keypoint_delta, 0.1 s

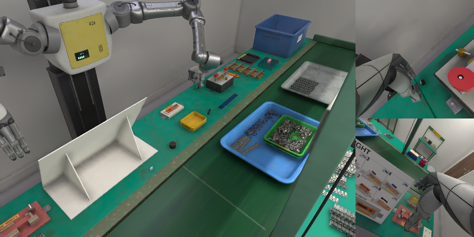R -473 502 524, 0 100 0, 76 0 -65, 104, tips 9 -10 133, 25 112 135, 7 113 135, -11 113 131. L 113 759 1275, -2 100 3, 63 4 -77, 12, tips 16 -30 122, 18 -71 124, 7 -47 80, -11 -43 72. Base. Camera 1552, 0 62 78, 100 0 0

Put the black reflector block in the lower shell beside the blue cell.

R500500500500500500500500500 L506512505502499495499499504t500500500i500499500m500500499r500500500 B500500500
